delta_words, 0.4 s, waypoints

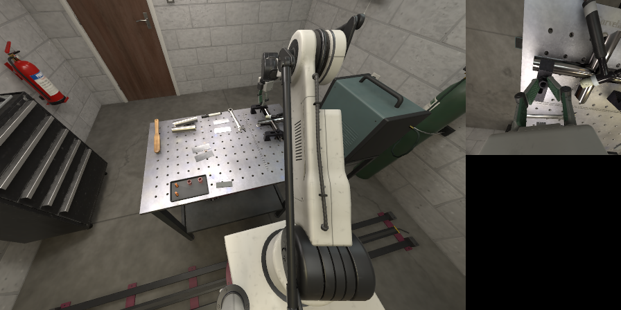R 188 597 868, 0 100 0, 54 0 -84, 19. Camera 671, 0 80 60, 100 0 0

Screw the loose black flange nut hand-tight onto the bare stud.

R right 0 cw 56 close 19
